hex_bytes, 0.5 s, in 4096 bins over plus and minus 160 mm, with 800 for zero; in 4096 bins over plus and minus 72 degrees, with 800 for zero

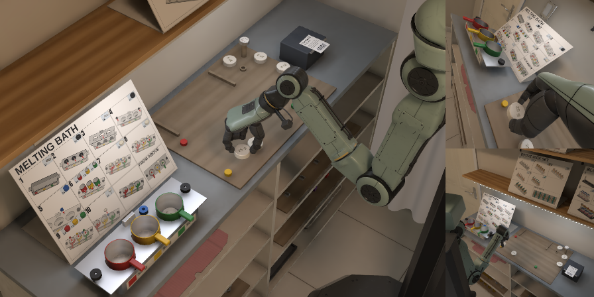R 53 1329 1266, 0 100 0, -100 0 4, 23, tips 20 26 149, 20 84 150, 8 52 82, -14 49 73. Base. Camera 1422, 0 72 69, 100 0 0

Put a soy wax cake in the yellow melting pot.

BDCB5D696800800800ECD80080080080080080080180D7F580080C801800800800
